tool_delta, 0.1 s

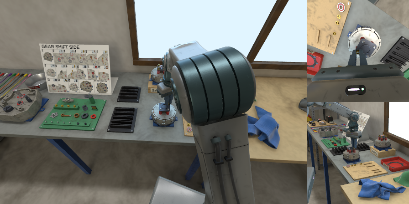R 75 502 479, 0 100 0, -88 0 -48, 9. Base. Head 21 46. Camera 617, 0 72 69, 100 0 0

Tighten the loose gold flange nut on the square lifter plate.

R500499499501499499512 B500500500 E499500
